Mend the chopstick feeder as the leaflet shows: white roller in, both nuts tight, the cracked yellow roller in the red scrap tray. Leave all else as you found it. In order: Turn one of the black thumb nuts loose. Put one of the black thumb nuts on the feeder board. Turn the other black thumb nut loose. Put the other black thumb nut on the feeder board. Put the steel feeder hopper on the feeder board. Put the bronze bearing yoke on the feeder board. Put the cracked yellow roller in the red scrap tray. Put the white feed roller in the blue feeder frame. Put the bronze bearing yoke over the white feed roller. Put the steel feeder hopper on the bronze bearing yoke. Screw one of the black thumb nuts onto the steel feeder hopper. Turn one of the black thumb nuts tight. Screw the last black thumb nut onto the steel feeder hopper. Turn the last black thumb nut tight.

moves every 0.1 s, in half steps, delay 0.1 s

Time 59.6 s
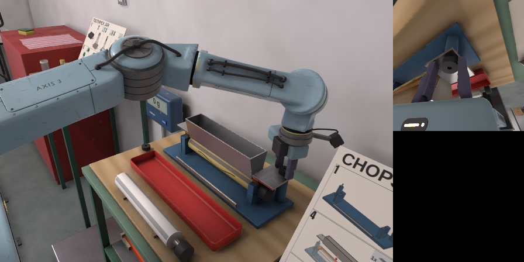C529 R553608384500600498528498404032e472544386

R509500509500404500500
R508500511500386500500
R507500513500382500500
R504500514502384501500
R502500513502388501500e508492486
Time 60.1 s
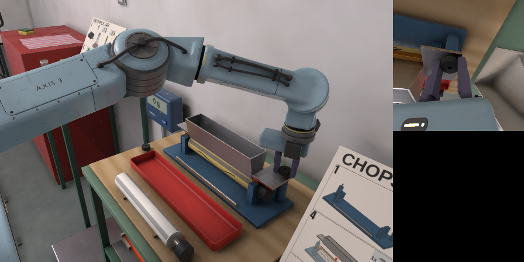C529 R555608386500600498593499463026e475540381

R498500512500388500500
R495500513500388500500
R493500512500388500500
R491500511500388500500
R489500508500386500500
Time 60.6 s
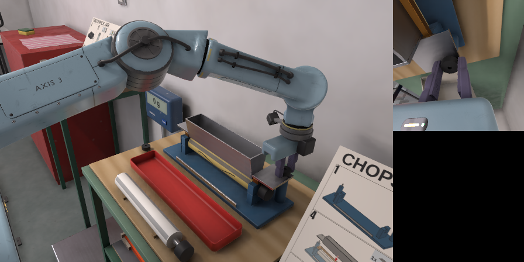C529 R555608389500600498579501561026e476537378

R487500507500386500500
R486500504500388500500
R486500501500388500500
R488500498500388500500e501476487
R489500496499388502500
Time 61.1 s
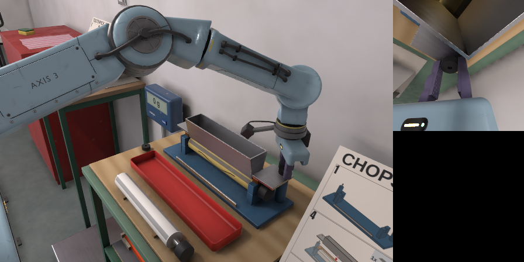C529 R552608390500600499486501599026e476530374

R490500494500388500500
R491500491500390500500
R492500489500390500500
R495500488500390500500
R497500489500404500500
